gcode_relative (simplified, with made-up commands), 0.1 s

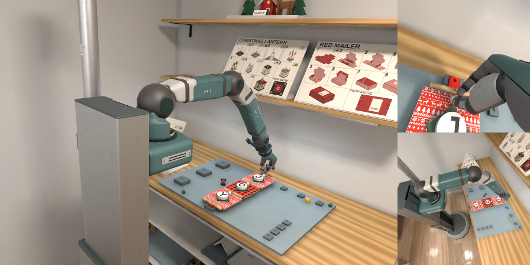R 751 -1 952, 1 21 -98, 95 -32 -6, 0, tips 15 37 124, 16 56 125, 6 44 74. Base. Camera -484 -718 1582, 68 66 -30, 71 -70 5

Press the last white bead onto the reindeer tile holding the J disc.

G91 G1 X0.0 Y0.0 Z0.0 A-2.5 B-0.6 C3.9 S0.0
